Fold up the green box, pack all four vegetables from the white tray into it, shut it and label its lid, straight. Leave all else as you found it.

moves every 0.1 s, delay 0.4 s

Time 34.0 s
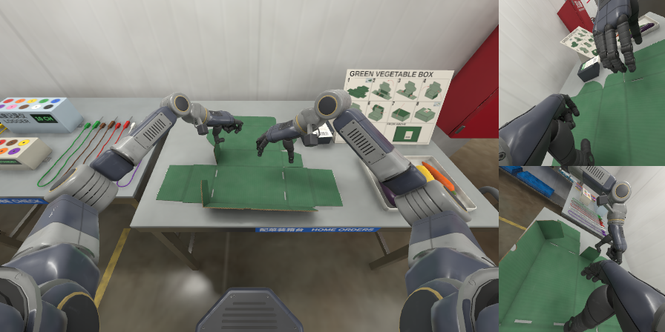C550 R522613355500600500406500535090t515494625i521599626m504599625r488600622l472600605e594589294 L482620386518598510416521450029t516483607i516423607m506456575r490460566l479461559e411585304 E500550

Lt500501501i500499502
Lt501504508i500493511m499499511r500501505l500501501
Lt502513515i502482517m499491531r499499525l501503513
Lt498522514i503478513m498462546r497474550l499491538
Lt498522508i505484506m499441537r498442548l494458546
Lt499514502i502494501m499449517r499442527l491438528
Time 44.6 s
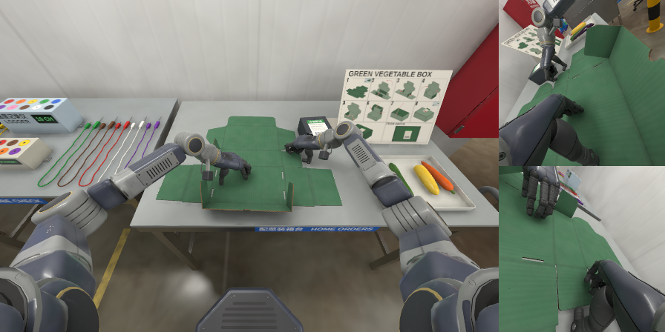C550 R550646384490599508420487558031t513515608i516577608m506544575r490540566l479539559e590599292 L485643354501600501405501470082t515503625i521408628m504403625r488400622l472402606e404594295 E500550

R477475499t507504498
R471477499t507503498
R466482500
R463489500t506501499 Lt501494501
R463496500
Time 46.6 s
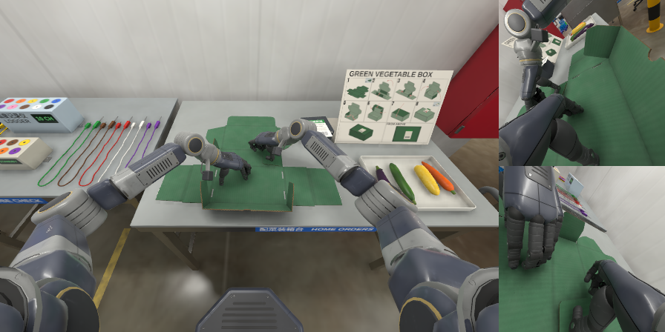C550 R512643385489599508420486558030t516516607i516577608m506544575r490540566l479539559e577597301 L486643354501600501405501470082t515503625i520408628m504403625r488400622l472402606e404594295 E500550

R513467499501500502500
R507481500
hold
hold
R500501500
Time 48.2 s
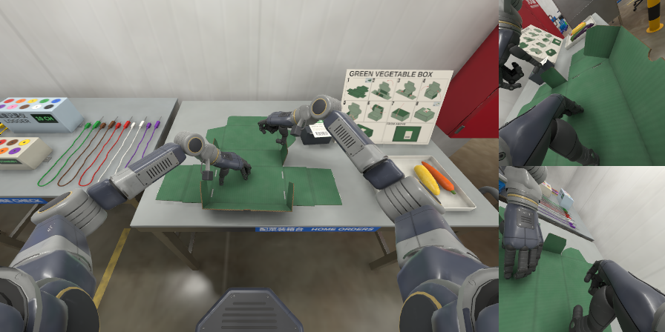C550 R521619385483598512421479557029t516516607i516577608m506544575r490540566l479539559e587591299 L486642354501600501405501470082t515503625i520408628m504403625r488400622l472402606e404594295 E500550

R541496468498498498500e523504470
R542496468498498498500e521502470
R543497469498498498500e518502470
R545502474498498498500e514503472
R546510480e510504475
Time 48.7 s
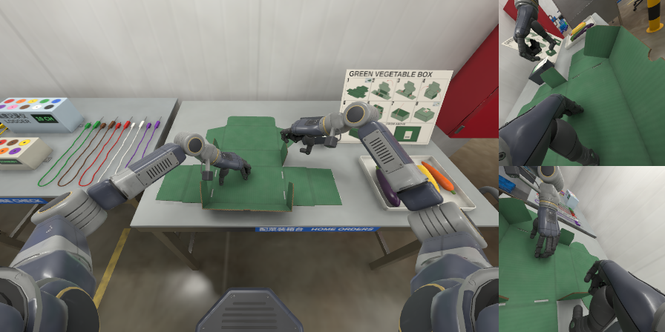C550 R542617368486598510419482556029t516516607i516577608m506544575r490540566l479539559e601595284 L486643354501600501405501470082t515503625i520408628m504403625r488400622l472402606e404594295 E500550

R545520489
R541529496
R526539499
R512546500e492515492
R503545500e491514494
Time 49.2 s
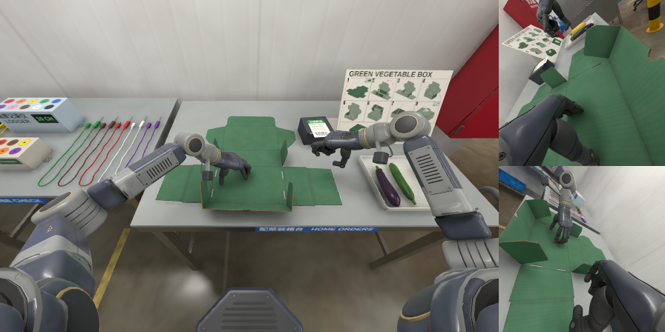C550 R566618353489599508417486554029t516516607i516577608m506544575r490540566l479539559e610598268 L485643354501600501405501470082t515503625i520408628m504403625r488400622l472402606e404594295 E500550

R500539500e491513496
R498529500e493509498
R497518501
R493509501
R488505500
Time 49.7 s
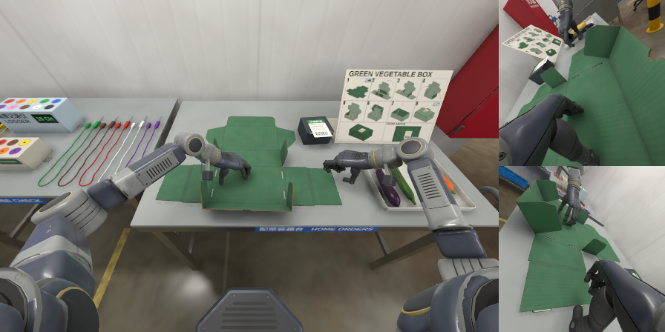C550 R579639352488599507417486554029t516516607i516577608m506544575r490540566l479539559e607605262 L485643354501600501405501470082t515503625i520408628m504403625r488400622l472402606e404594295 E500550

R488501501
R492497501t501500500
R492492500
R491486500t502502499
R490480500t503503499
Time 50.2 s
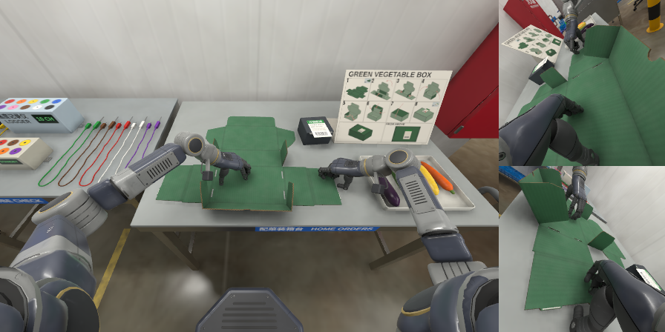C550 R577647352489599507417487554029t515516607i516577608m506544575r490540566l479539559e604608262 L485643354501600501405501470082t514503625i520408628m504403625r488400622l472402606e404594296 E500550

R487476500t504504498 Lt500495500i501495498
R481473501t504505498
R475472501e504492507 Lm500499500
R468474501t505506497e503492509 Lt500497501i501494498m500498501
R464479501e500495510 Lt501498501i501494498
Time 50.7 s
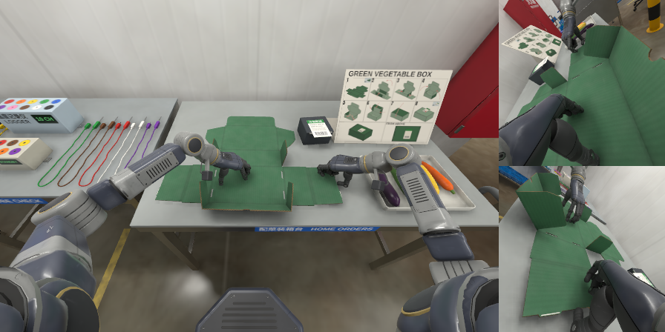C550 R575642352489599507417487554032t514514608i516577608m506544575r490540566l479539559e605607262 L485643354501600501405501470082t515503625i520409628m504404625r488400622l472402606e403594295 E500550

R467488501t505504498 Lt501499501i501493498
R479496501500500501500 Li501493498
R506501499502500504500 Li501494498
R532505498504500507500t500498501 Lt501496500i501496498
R541515498505500508500t499497501 Lt500494501i500497499m500500501
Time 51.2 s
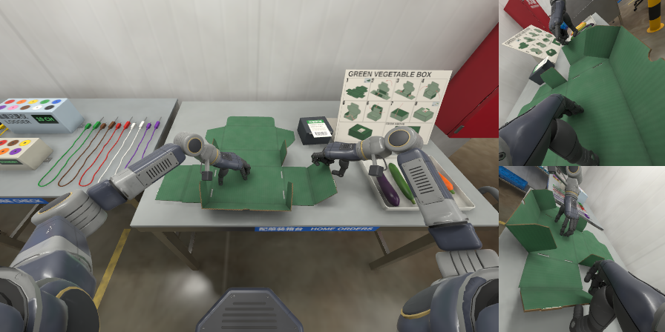C550 R564627353490599507416487554027t516519606i516577608m506544575r490540566l479539559e607602267 L485643354501600501405501470082t514503625i520408628m504404625r488400622l472402606e404594295 E500550

R536525498505500508500t497497501 Lt500493501
R522535499504500507500e492514488 Lt500494501
R507537500503500505500t498498501e490514491 Lt501495500i501496498
R487517501502500502500e491511496 Li501496498m500499500
R472493501e495505499 Lt501496501
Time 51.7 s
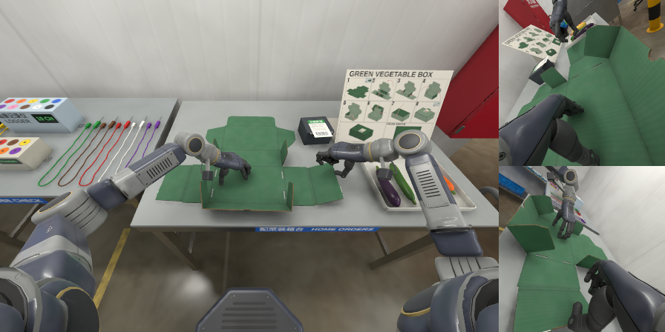C550 R571628352482598512418478552026t519519606i516577608m506544575r490540566l479539559e606605262 L485643354501600501405501470082t515503625i520408628m504403625r488400622l472402606e404594295 E500550

R474480501e500499502 Lt500497501i501495498
R481476500e503496503 Lt500498501i501494498m500498501
R484475501e504494505 Lt500499500
R482475501e503494506 Li501494498
R477474501e503494508 Lt500498500
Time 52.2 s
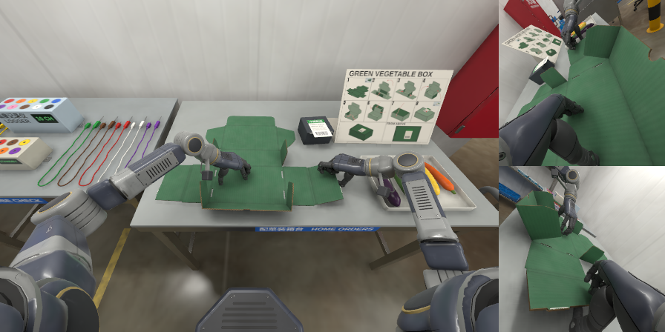C550 R570639352474595517420469551029t516516607i516577608m506544575r490540566l479539559e602611258 L485642354501600501405501470082t515503625i520408628m504404625r488400622l472402606e404594295 E500550

R473472501t500501499e503493510
R468472501e502492513 Lt500499501
R463473501e501491516
R460478501e499492518 Li501493498
R462482501e497493518 Lt500496500i500495498m500499501
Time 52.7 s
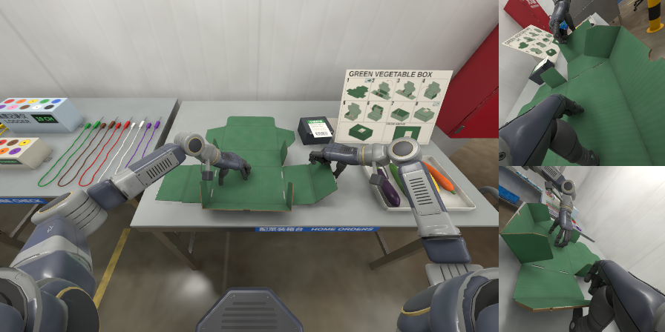C550 R560625353474595517420469551030t516516607i516577608m506544575r490540566l479539559e603609261 L485643354501600501405501470082t515504625i520408628m504404625r488400622l472402606e404594295 E500550

R480481501m500499499e500491513 Lt501491501i500498499m500500501
R499476500t501501500m500499499e505488508 Lt501486501i500500499m500501501
R508473500t501500500e507487506 Lt501487501i501500499
R509475500e507487506 Lt501490501i501498499
R505485500 Lt501492501i501497499m500500501
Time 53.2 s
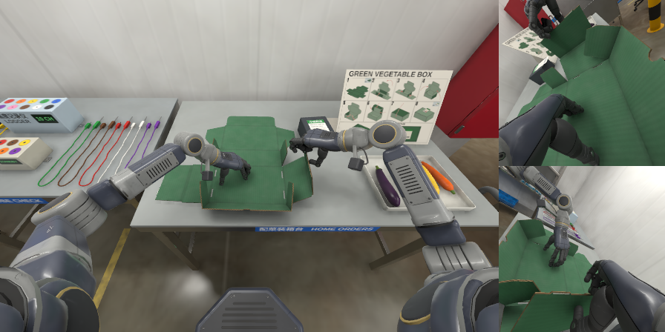C550 R543613353474595517419469551030t515516607i516577608m506544575r490540566l479539559e604604270 L485643354501600501405501470082t514503626i520408628m504404625r488400622l472402606e404594295 E500550

Lt501494501i501496499
Lt500496500i501495498
R500500501 Lt500498500i501495498m500499500
Li501494498
R500500500t500498504i500503505m500500504 Lt500498501
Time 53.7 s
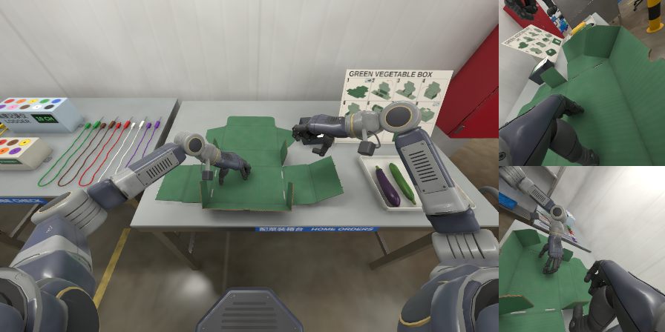C550 R543600353474595517420469551028t516517607i516577608m506543574r490540566l479539559e607597274 L485642354501600501405501470081t515502625i520409628m504403625r488400622l472402606e404594295 E500550

Rt503491512i501512514m499505522
Rt500482516i503521516m499527543
Rt497476511i505523509m500552544
Rt499482505i505511503m501555526
Rt500489500i505505499
Rt500496500m501516500
hold
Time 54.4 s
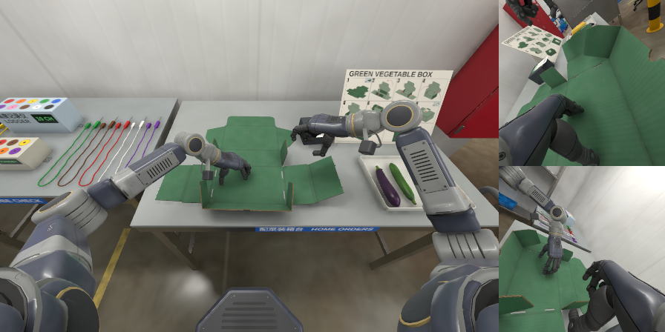C550 R543600353474595517420469551048t518507619i517592622m505549599r490540566l479539559e607597274 L485643354500600501405501470081t515502625i520408628m504404625r488400622l472402606e404594295 E500550

hold
R497505510502497497500t499505501i501498500m500495500 L500503497
R495509520504493494500t499513501i501491500m500489500 L505494496499500501500t500501500i501492498m500496501r500498500l500497499
R494511524505492492500t499515501m500489500 L517493494t501507499i501489498m500493501r500495500l500495497e506494508
R494510522505492492500t500512500i500495498m500489499 L527494493t501510497i500488496m500492500r500493500l500494497e511494512
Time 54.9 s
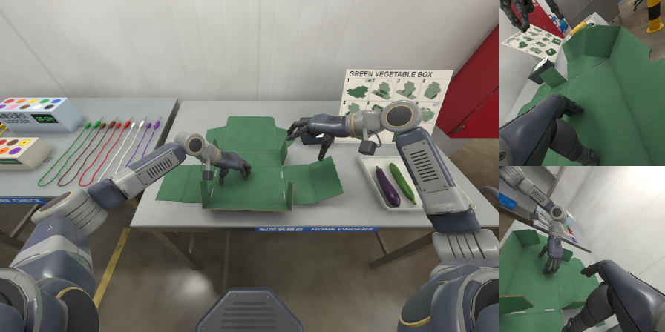C550 R543600353474595517420469551096t516488623i523602626m506605626r490540566l479539559e607597274 L485643354500600501405501470081t515502625i520408628m504404625r488400622l472402606e404594295 E500550

R494509520505492492500t500511500i500493499m500489500 L531498491t500508498e515497513
R494510520505492492500t500512500i500490500m500488500 L529502492i500496499
R494511521506492492500t500512500i500488500m500488500 L518509496
R494511522506492492500t500510500i500489500m500488500 L506515498
R494511522505492492500t500502500i500499500m500498500 L500511499
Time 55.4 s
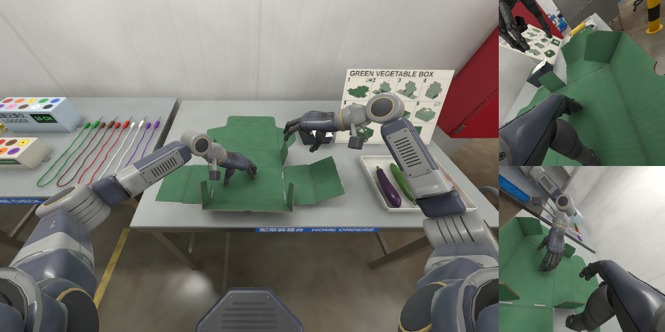C550 R541604362482596520412475540074t515504625i524592626m506593625r490540566l479539559e604593281 L492641351499600500405499470095t515508624i521398625m504396626r488395622l472397603e407592297 E500550

R494511522505492492500t501515497i499493499m500493498r500500498l500500499e486488519 L498510498
R495513522505492493500t500499500i500498500m500499500r500500501l500500501e486489517 Lt501500500m500497502
R496515520504493493500t501512498i499491499m500492499r500500499l500500499
R497518516503495494500t500495501i500499500m500500501r500500501l500500501
R497519512503496496500 Lm500496501
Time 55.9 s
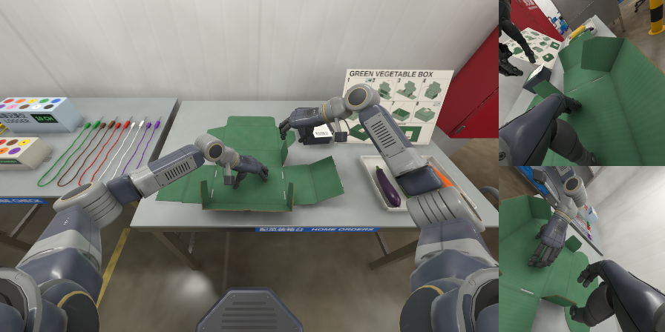C550 R538610376493596527404487523043t515518625i524578626m506576625r490540566l479539559e598588293 L501643350501600501405502470096t515512623i521394624m504395624r488393622l472395602e411593300 E500550

R498519507502497498500 Lm499496501
R500519503501499499500
R500519501 Lm499495501
R500518500
R501518500 Lm499494501
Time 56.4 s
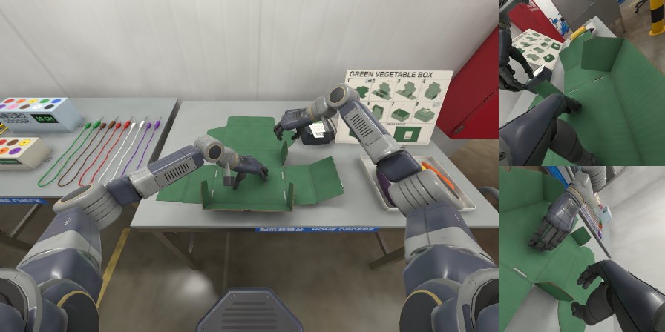C550 R537619386501594533401497511035t515523624i523573625m506573625r490540566l479539559e590586300 L501643350502600502405503470096t515512623i521394624m504395625r488393622l472395602e411594299 E500550

R501516500
R500510500
Lt501500500m499493500
hold
hold
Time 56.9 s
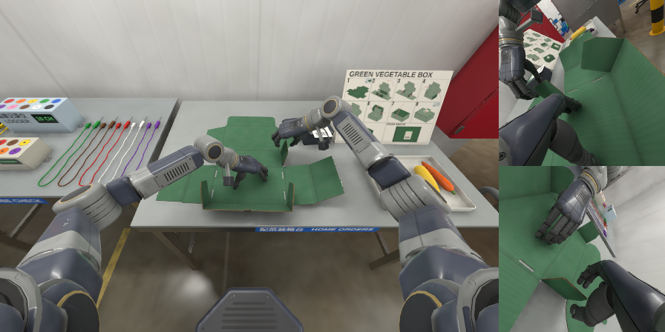C550 R537629387502594534400498510038t515520624i523573625m506573625r490540566l479539560e588590299 L501643350503600502405503470096t515512623i521394624m504395625r488393622l472395602e411594299 E500550

Lm499492500
hold
R502499500
Lm498492500
Lt501499500
Lm498493499
hold
Lt501498500m499497500
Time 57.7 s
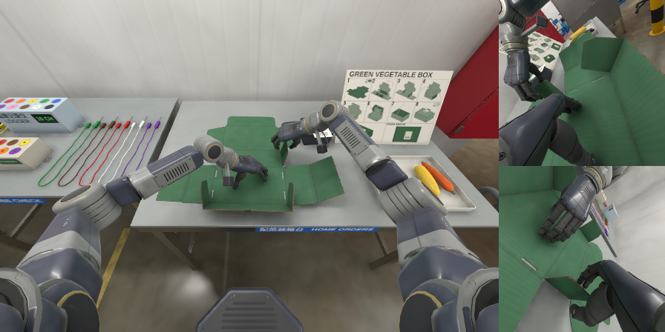C550 R537631387502594534400498510038t515520624i523573625m506573625r490540566l479539560e588591299 L501643350503600502405503470096t515512623i521394624m504395626r488393622l472395602e411594299 E500550

Lm500500501
Lt502496501m500502501
Lt502495501m500503501
Lm500505501
Lm500506502
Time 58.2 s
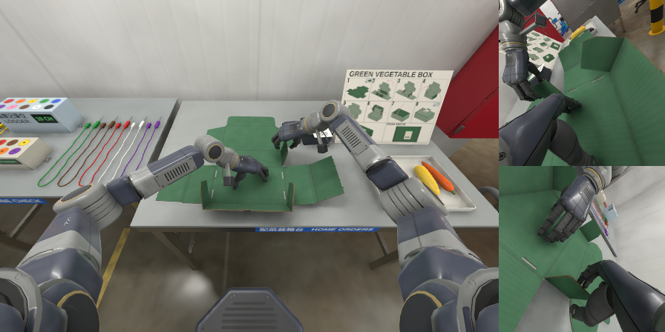C550 R537631387501594534400498510038t515520624i523573625m506573625r490540566l479539560e588591298 L501643350502600501405502470096t515513622i521394624m503387624r488393622l472395602e411594299 E500550

Rt500502500i500499500m500498500 Lm501508502
Rt500505500i500496500m500495500 Lt501496501m501509503
Rm500495500 Lm501510503
Rt500505500i500496500m500495500 Lm501511503
Rt500504500i500496500m500495500 Lm501512503
Rt500504500i500496500m500495500 Lm501513503
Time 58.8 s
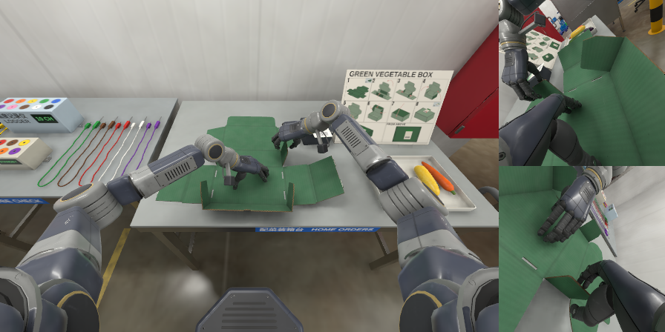C550 R537631387501594534400498510038t515521624i523573625m506573625r490540566l479539560e588591298 L501643350501600501405502470096t516512622i521394624m503387624r488393622l472395602e411594300 E500550

Rt500504500i500496500m500495500 Lm501514503
Rt499504500i500496500m500495500 Lt500496501m501515503
Rt499504500i500496500m500495500 Lm501515503
Rt500504500i500496500m500495500 Lm501516503
Rt500504500i500496500m500495500 Lm501517503
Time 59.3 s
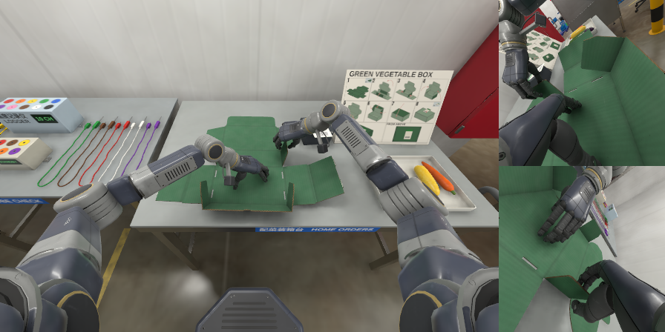C550 R537631387501594534400498510022t516528624i523566625m506564625r490540566l479539560e588591298 L501643350502600501405502470096t516512622i521394624m503388624r488393622l472395602e411594299 E500550

Rt500504500i500496500m500495500 Lm501518503
Rt500505500i500496500m500494500
Rt500505500i500496500m500495500 Lm502519503
Rt500505500i500496500m500499499 Lm502519503
Rt500500499i500495500 Lm502519503
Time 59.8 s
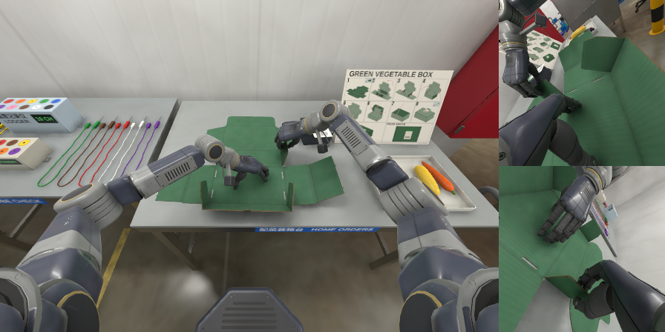C550 R537631387501594534400498510009t515534624i523560625m506556626r490540566l479539560e588591298 L501643350502600502405502470096t516512622i521394624m503389624r488393622l472395602e411594299 E500550

Ri500495500 Lm502519502
Rt501508498i500498499m500495498 Lt499497500
Rt502520494i499495497m499491496r500500497l500500498
Rt503528489i498492495m499488494l501500497
Rt503527488i497490495m499487493r500500497 Lm501514502
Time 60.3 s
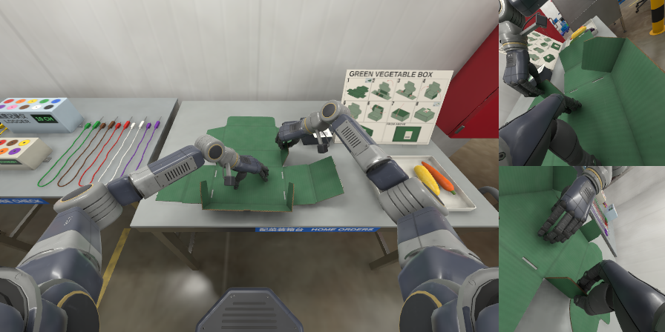C550 R537631387501594534400498510002t515537625i524554626m506554626r490540566l479539560e588591298 L501643350502600502405503470096t516511623i521394624m504393625r488393622l472395602e411594299 E500550

Rr500500497l501501497
Rr500500497 Lm500512502
R500500498m496487493r500500497l500500498 Lm500511503
R501499498r500500497l500500498 Lm500510503
R501497496501500500500e505498499 Lm501509503
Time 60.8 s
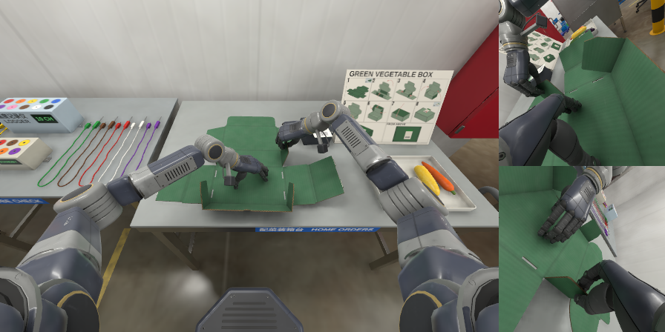C550 R537631387501594534400498510000t516540624i523553624m509552625r490540563l479539557e588591298 L501643350502600502405503470096t515510622i521394624m505397625r488393622l472395602e411594299 E500550

R499495494r500501498l500501498 Lm501508502
R498492490501500500500
R498491486502500500500 Lm500507502
R497490482502500500500i499491496m496486492r499501499l500501499 Lm500506502
R496489479502500500500 Lm499505502
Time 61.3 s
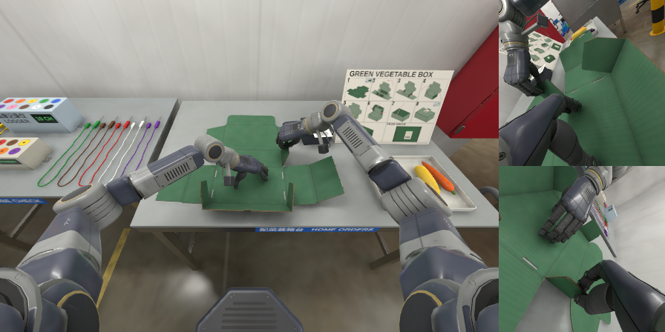C550 R537630386501594535400498509000t516540624i523553624m509552625r490540559l479540553e589591298 L501643350503600502405503470096t515510622i521394624m504397626r488393622l472395602e411594299 E500550

R496490476502500500500 Lm499504502
R496493475503500500500i498492497r500501499 Lt500498501
R496496474503499500500e512507483 Lm498503501
R497499473502499500500 Lm497502501
R498503473501500500500 Lm497501501
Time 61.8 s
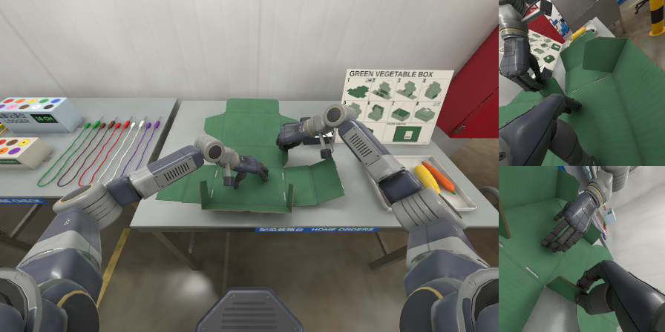C550 R535626378502592539400498509000t515540624i524552624m509552625r490541557l478542552e594593292 L501643350503600502405503470096t515510622i521394624m506398626r488393622l472395602e411594299 E500550

R498506474501500500500t506527488i498493497r500501499l500500499
R498509476502500500500 Lt501499500m497500501
R499512479502500500500 Lt501499500m497500501
R499510485t508527488m496486493 Lm497499501
R500507493 Lt502499500
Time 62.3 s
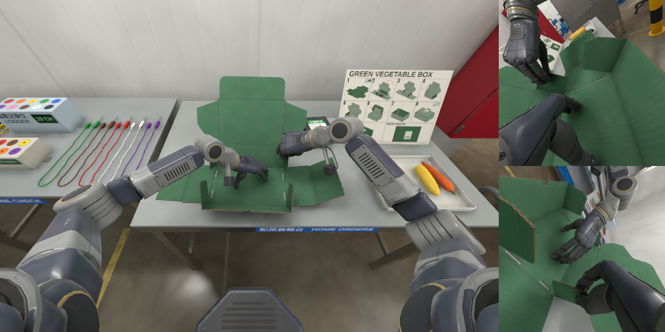C550 R534624366502589545400497509000t513540624i523552624m508552624r490542556l478542551e600598283 L501643350502600501405503470096t515509623i521394624m505397626r488393622l472395602e411594300 E500550

Lm498498501
hold
Lt503500500m498497501
Rt509527488i499493497m496485492 Lm497497501
hold
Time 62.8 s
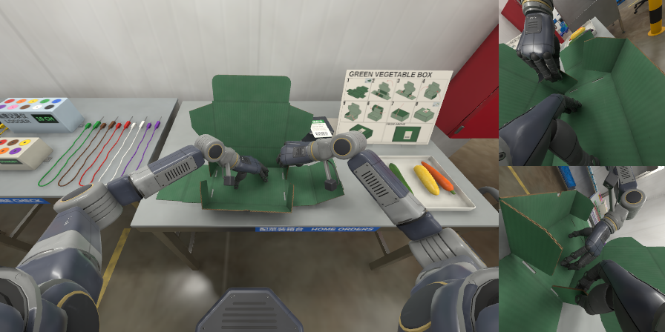C550 R534627359502587548400497509000t513540624i522552624m509552624r490543556l478542551e601604275 L501643350502600501404503471096t514508623i521394624m504396625r488393622l472395602e411594300 E500550

Lm497496501
Rt510527488m498486493
Lt503500501
Lm497495501
R500505497t510527488m497485492 Lm497495500
R500508493498502499500 Lt503500500m496494500
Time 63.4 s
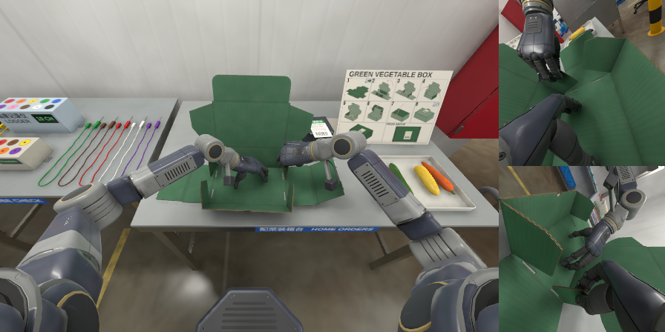C550 R534627359502588548400497509000t513540624i523552624m506552624r490543556l478542551e601604275 L501643350502600501404503471096t515508623i521394624m504396626r488393622l472395602e411594300 E500550

R500511490
R500512489499501500500
R500512490500501500500
R501509494
R501506497 Lm499498500
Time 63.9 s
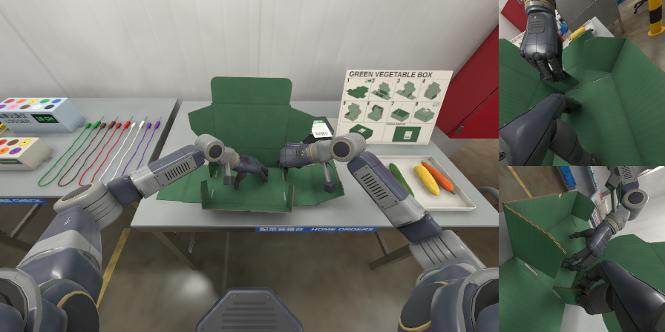C550 R534628357503588547401498510000t513540624i523552624m507552624r490543556l478542551e601605274 L501643350502600501404502471096t516508623i521394624m503393625r488393622l472395602e411594300 E500550

R500506497499500500500t511527487 Lm500499500
Lm500501500
hold
Lm500501501
Lt501499500m500502501
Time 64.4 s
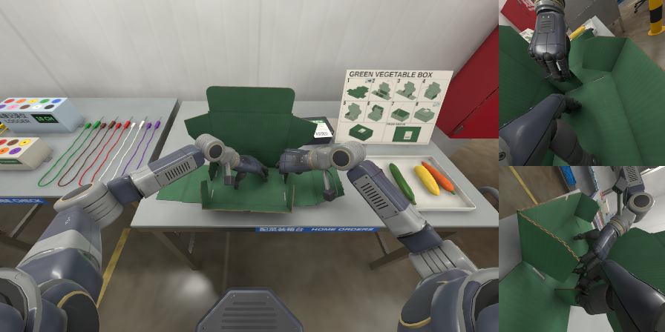C550 R534631354503587549401497511000t513540624i523552624m506552624r490543556l478542551e601608270 L501643350502600501405502470096t516508623i521394624m502391625r488393622l472395602e412594300 E500550

Lm501502502
Lm501503502
Lt500499500
Lm501504502
Rt512527487 Lt499499500m501505502
L498506498
L497493498m501506502
L495476498499501500500
R501506497 L491458500500502497500t499503501m500503500e489484502
Re502498501 L485451500500503494500t499504501m500498499e485483499
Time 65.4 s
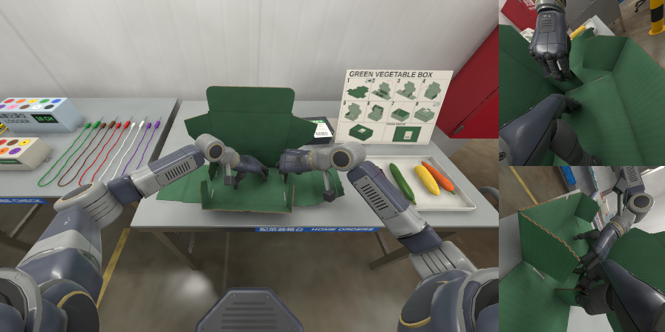C550 R534631354503587549401497511000t513540624i523552624m506552624r490543556l478542551e601608269 L501643350502600501405502470096t517509623i521394624m504391625r488393622l472395602e411594300 E500550

L479452497500505492500t499503500
L473457493500506490500
L466463488501506487500
Rt513528487 L461470484501507485500
L459478482501508484500e481517466
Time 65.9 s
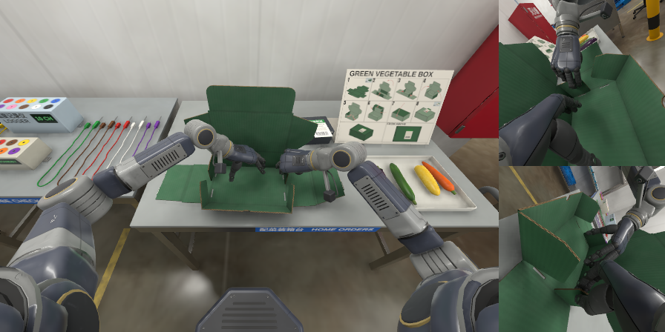C550 R534630354503587549401497511000t514540624i523552624m506552624r490543556l478542551e601607269 L497627350506600501404506472096t515511623i521394624m504396626r488393622l472395602e407588300 E500550

L459487482500508484500
L460501481500508484500
L460515480500508484500
L461525479500508484500e504527466
L465526481500507486500e505521473
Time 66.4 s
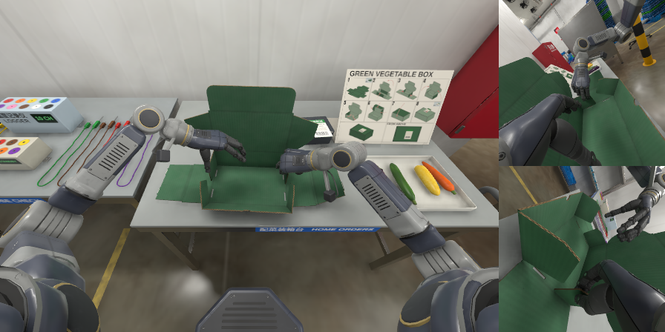C550 R534630354503587549401497511000t514540624i523552624m506552624r490543556l478542551e602607269 L479609343531595500406530485096t515512623i521394624m504394626r488393622l472395602e395593285 E500550

L480517488500504492500e504511486
hold
L501502499
hold
Lt501500500i500499500
